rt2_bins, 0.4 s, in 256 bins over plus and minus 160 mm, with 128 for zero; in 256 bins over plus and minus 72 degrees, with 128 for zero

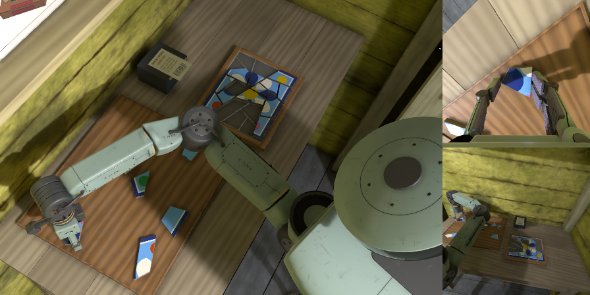R 660 385 31, 0 0 -100, 94 -33 0, 60. Base. Camera 172 477 1267, 29 -39 -87, -70 -71 9

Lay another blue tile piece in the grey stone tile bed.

0 128 128 128 128 128 128 146 128 128 128
